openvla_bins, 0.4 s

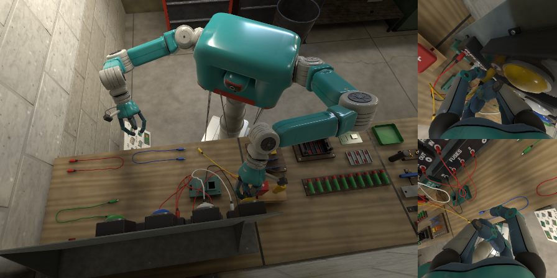R -280 -29 839, 22 84 50, -31 -42 85, 0, tips 0 22 80, 15 0 123, 0 -7 98, -15 0 123. L 116 183 685, -15 87 47, 28 49 -82, 0, tips 0 -22 80, 12 0 123, 0 7 98, -9 0 121. Base. Camera 1860, 1 -42 -91

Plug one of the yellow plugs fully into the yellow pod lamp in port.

128 128 128 128 128 128 0 128 128 128 128 128 128 128 128 128 128 128 128 128 128 128 125 102 141 0 128 128 128 128 128 128 128 128 128 128 128 128 128 128 128
